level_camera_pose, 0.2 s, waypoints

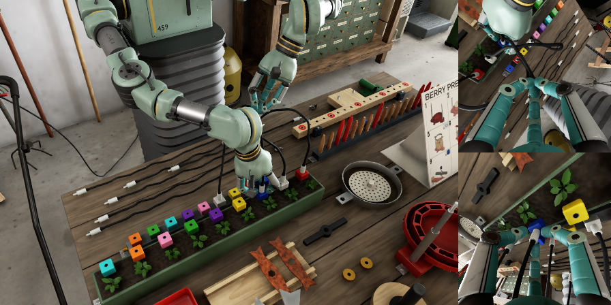R 84 681 569, 26 96 12, -80 15 58, 26, tips 0 -21 146, 18 10 145, -18 11 145. L 75 517 697, -40 88 -24, -88 -44 -16, 0, tips 0 8 147, 5 -5 148, -5 -3 146. Base. Camera 802, 0 70 72, 100 0 0
R521670392526596512420515558026t500500500i500500500m500500500 L519629424460588476412456484000t500500500i500500500m500500500 B500500500

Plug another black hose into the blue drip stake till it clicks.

R521670392527596512420515558031t500498501i503501501m498500501 L519629424459588476412455484038t500472480i468521468m530518471
